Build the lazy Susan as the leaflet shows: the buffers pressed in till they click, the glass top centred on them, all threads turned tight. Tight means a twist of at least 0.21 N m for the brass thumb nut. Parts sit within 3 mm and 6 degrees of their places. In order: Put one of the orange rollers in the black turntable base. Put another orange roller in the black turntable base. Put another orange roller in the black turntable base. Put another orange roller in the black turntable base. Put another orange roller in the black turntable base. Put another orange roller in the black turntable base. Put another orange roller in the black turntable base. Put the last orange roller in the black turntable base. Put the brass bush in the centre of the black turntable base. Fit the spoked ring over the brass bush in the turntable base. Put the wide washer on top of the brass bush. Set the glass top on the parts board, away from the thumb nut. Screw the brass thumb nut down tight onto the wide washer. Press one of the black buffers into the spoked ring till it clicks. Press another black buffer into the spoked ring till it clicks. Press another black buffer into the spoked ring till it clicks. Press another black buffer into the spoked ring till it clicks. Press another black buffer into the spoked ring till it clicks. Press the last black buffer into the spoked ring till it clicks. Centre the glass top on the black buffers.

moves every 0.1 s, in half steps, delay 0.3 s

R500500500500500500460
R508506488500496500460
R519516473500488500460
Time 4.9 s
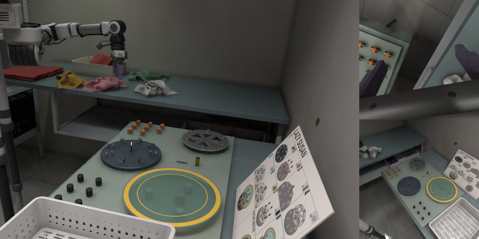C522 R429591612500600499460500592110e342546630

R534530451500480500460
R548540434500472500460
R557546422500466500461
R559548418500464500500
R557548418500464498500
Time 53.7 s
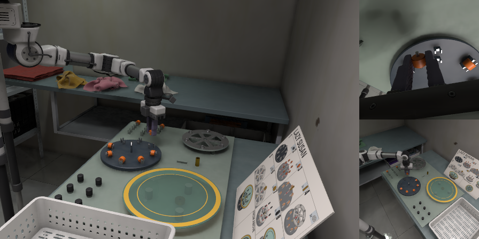C522 R480629525499600500561501421021e423572596

R500510496500504498500
hold
R500502502500500500500
R500500500
hold
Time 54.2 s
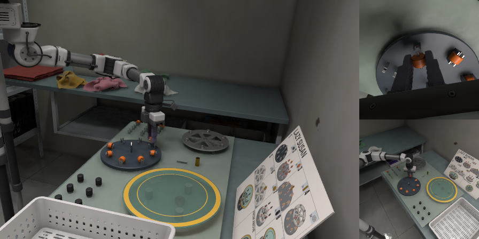C522 R481632518500600500552500415021e427573589

hold
hold
R500512502
R500526502
R500528502
R500520500
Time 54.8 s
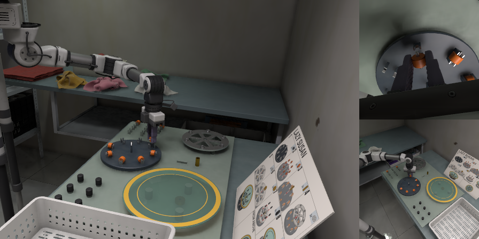C522 R481632518499600500552500415021e427574589

R500514500
R500510500
R500508500
hold
R500502500
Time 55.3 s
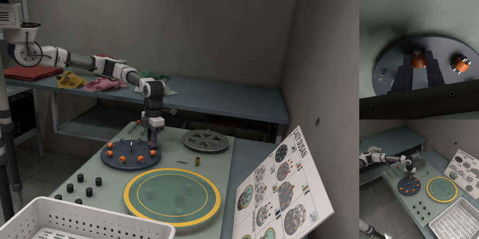C522 R481638518499600500552500415021e427576589

hold
hold
R500500500500500500512
hold
hold
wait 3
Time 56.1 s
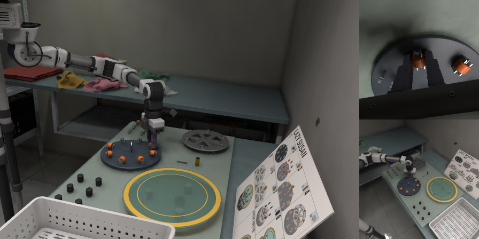C522 R481639518499600500552500415032e426576589

R500488500500498500505
R500466500
R501452514500492500500
R505452538500478500500
R508466566500468500500e475492537
R511486586500468500500e464502545
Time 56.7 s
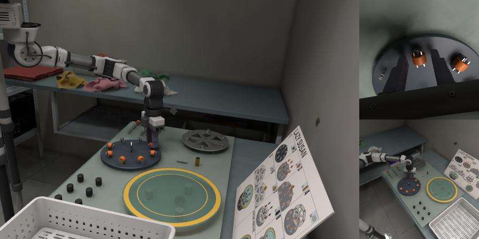C522 R481634518499600500554500416038e427573590

R510500598500468500500
R510504602500468500500
R510504600500468500500
R512504601502468500500
R512504601502468500500
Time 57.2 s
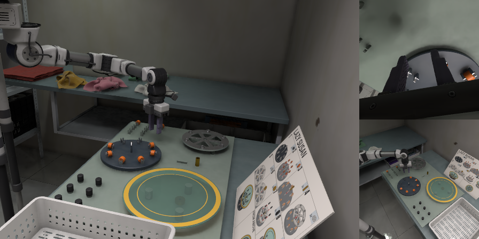C522 R483629536500600500573500431038e420573599

R512502601500468500500
R510502598500468500500
R511504594500470500500
R509510576500474500500
R504518544500480500500
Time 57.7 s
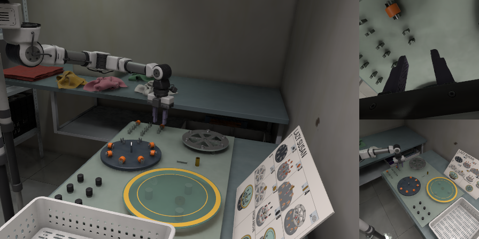C522 R487630566499600499591500459038e408572610

R501518520502488500500
R502512506502494500500
R502506502
hold
hold
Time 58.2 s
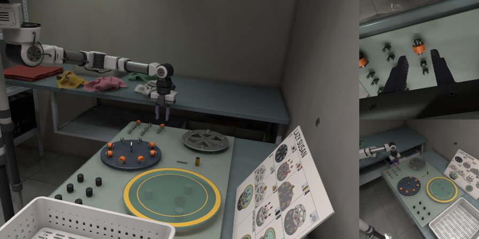C522 R488633580499600500597501477038e405573612

hold
R498522498
R498542500
R500546500e496530494
R500534500
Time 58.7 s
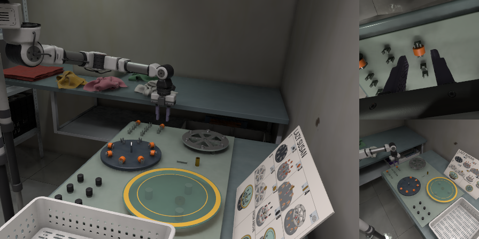C522 R488635580499600500597501477038e405574612

R500520500
R500510500
hold
R500502500
R500500500500500500463
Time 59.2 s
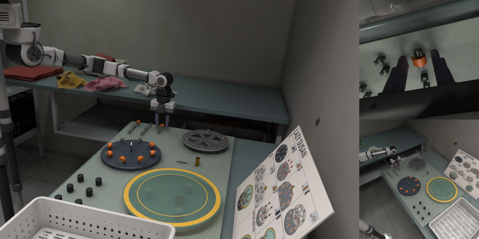C522 R488643580499600500597501477038e404579611

hold
R500500500
hold
hold
hold
hold
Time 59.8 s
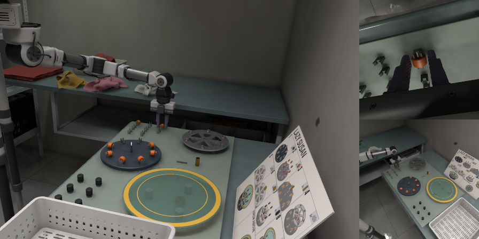C522 R488643580499600500597501477022e404579611

hold
R500480500500508500500
R500462498500516500500
R496456496500526500500
R494462492500534500500
R492470488500538500500
R489476484500538500500
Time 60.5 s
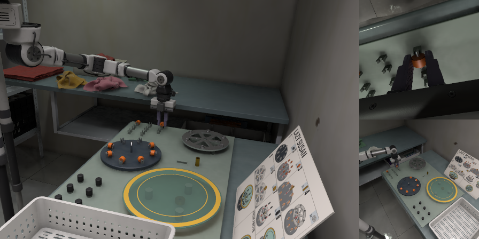C522 R488638579499600500595500469021e405576612

R485482477500538500500
R481486473500538500500
R477492469500538502500
R477496465498538502500
R475498463498540500500
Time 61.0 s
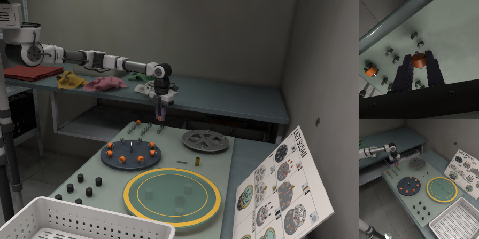C522 R485631575500600500579500438021e404572614

R473498463500540500500
R473498463500538500500
R475500461500538500500
R475500461500538500500
R475498461500538502500
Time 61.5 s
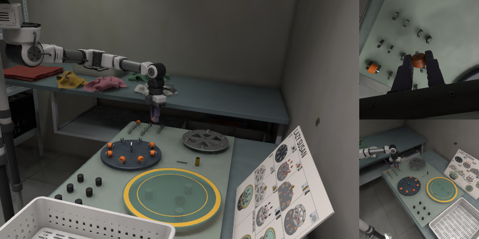C522 R478630566500600500551500414021e403571614

R475498463500538502500
R475498463500538500500e502504498
R475500463498538500500
R473500463498538500500
R473498463500538500500
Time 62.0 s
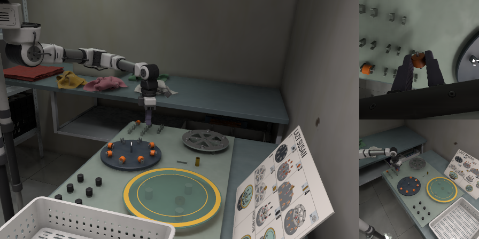C522 R472630555499600500518500402021e404570614

R475498461500538500500
R475498461500538500500
R475498461500538500500
R475498463500538500500
R473500463500540502500
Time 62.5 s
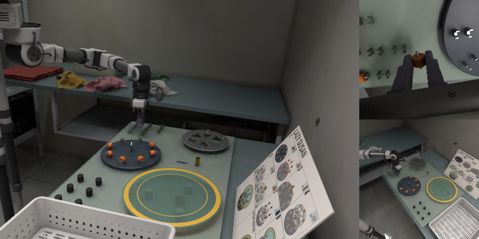C522 R465629545499600500482500402021e406570613

R475500463500540502500
R475498463500538500500
R475498463500538500500
R473498463500538500500e515506487
R475500463500538500500e515508487
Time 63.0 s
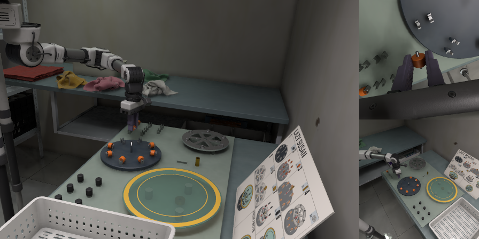C522 R458629535499600500448500414021e409568610

R479504467500538500500e514500489
R485512477500534500500
R490516488498528500500
R496514494498518500500
R500508498500508500500
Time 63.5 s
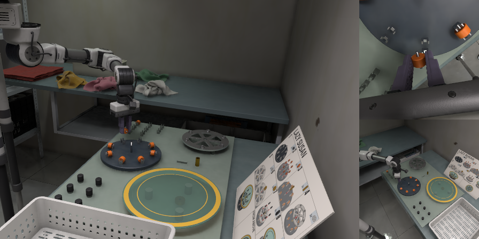C522 R452629526500600500422500438021e413568607

R500504500
hold
R500500500500500500500
hold
R500502500
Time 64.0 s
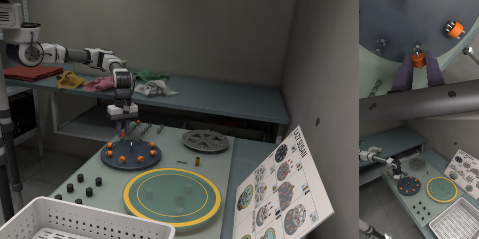C522 R451632525499600500415500447021e413569607

R500512500
R500524500
R500526500
R500520500
R500514500
R500510500
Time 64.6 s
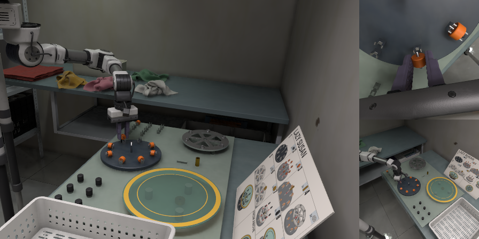C522 R451636525499600500415499447021e413571606

R500506500
R500504500
hold
hold
R500500500500500500512
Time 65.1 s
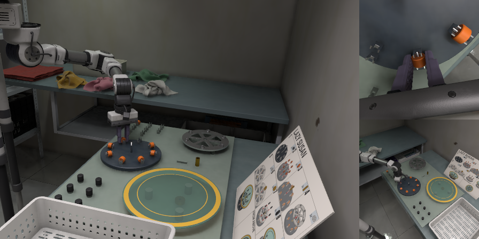C522 R451638525499600500415500447021e413572606

hold
hold
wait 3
R500496500500502500505
R500474502500506500500
R502452510500510500500
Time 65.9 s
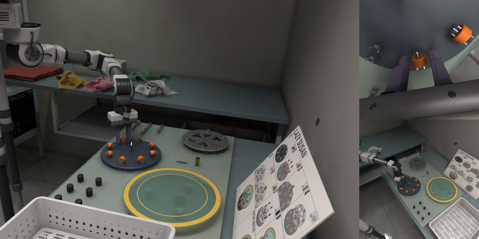C522 R451639525499600500415500447033e413572606

R504456544500522500500
R509472580500532500500e448476544
R512488603500536502500e432486552
R514496611500536500500
R512500613500536500500
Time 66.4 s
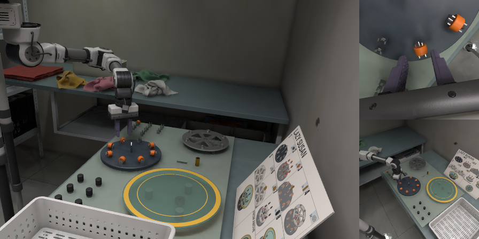C522 R452631531500600500409500458038e407566612

R512502613502536500500
R512502615502536500500
R512502613500536500500
R512500611500536500500e447492520
R512502603500534500500e457496514
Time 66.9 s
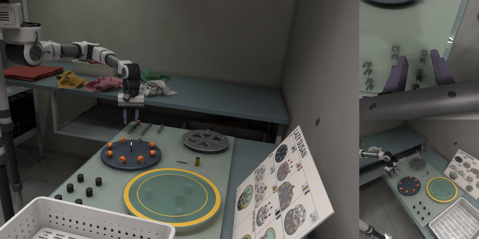C522 R455630558499600500401499487038e392563622

R509512572502528500500e472506509
R505520540502520500500e488506504
R501518516500512500500
R502508506
R502504502
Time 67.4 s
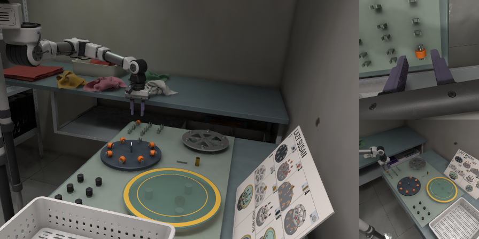C522 R458631584499600499402500517038e379561627

R500502500
hold
hold
R500522500
R500542500
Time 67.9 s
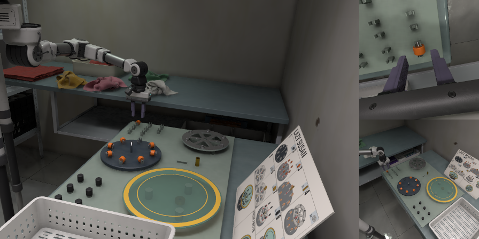C522 R458634587499600499403500523038e379562627

R500544500500502500500
R500532500
R500520498
R500512498
R500506500
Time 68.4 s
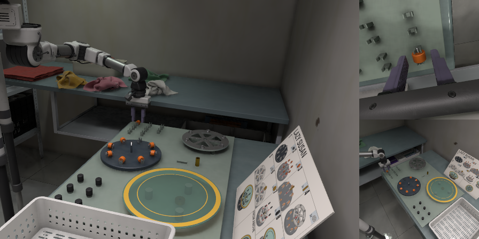C522 R458642587499600499403500523038e379566626

hold
R500500500500500500463
hold
hold
hold
hold
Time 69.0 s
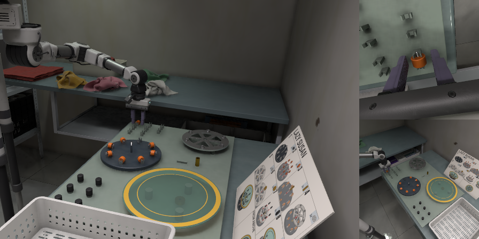C522 R458643587500600500403500523038e379567626

hold
hold
hold
R500474498
R502448490
R507438462
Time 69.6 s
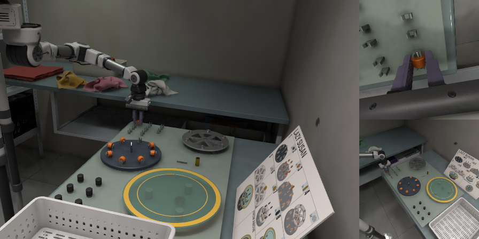C522 R458643586500600500403500523021e379567626

R511446430e540482487
R515466407e557494480
R518486395e571502471
R518496389e573506467
R518496389e575504461
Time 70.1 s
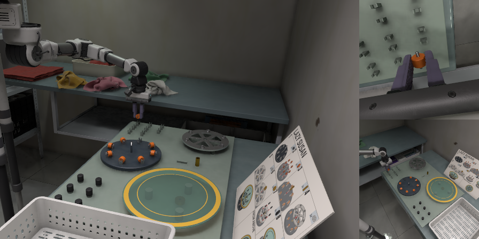C522 R460630573500600500403500523021e387561624

R518496389e578508453
R518498391
R518496393
R516498401
R511508430
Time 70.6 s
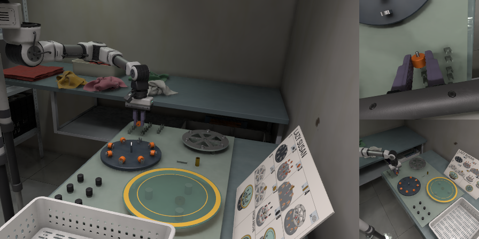C522 R465629544499600500403499523021e408563612

R505518462
R503516484
R502510494
hold
hold
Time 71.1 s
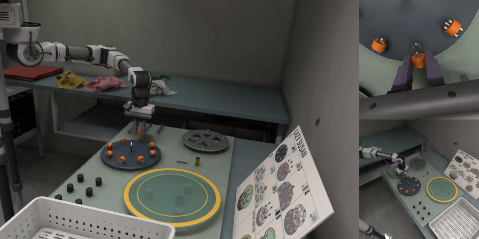C522 R467632528499600500403499523021e418564602

hold
R500512500
R500526500
R500528500
R500520502
R500512502
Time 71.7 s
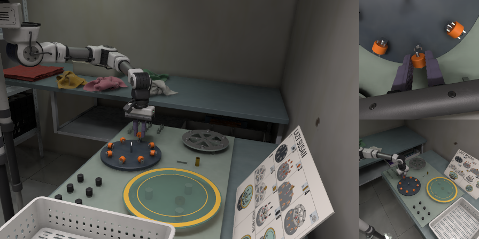C522 R467634527499600500403499523021e418566602

R500510500
hold
R498504500
hold
R500502500
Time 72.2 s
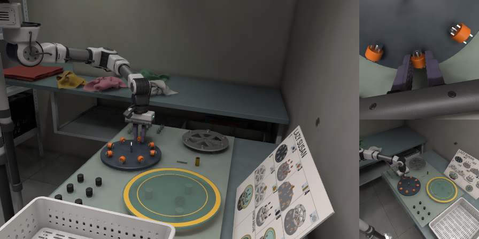C522 R467638528499600500403499523021e418568602

hold
hold
R500502500500500500512
hold
hold
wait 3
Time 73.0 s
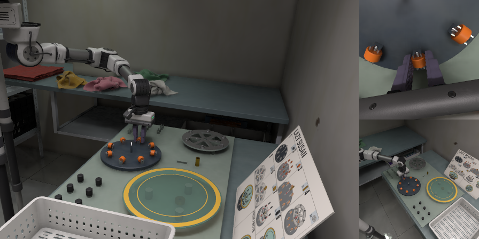C522 R467639528499600500403499523026e418568602

R500490500
R500474500
R500456500
R500444500
R500444500
